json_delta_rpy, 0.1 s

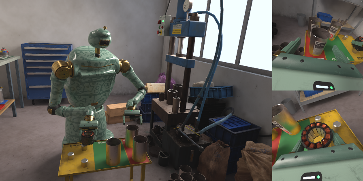R 489 -202 529, 75 -42 -51, -48 -88 2, 77. L 532 108 571, 80 -53 -28, -55 -83 0, 108. Base. Camera 1430 -613 1141, -74 61 -28, 62 78 5

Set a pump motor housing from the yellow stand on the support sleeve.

{"right": {"grip": 0.61}}
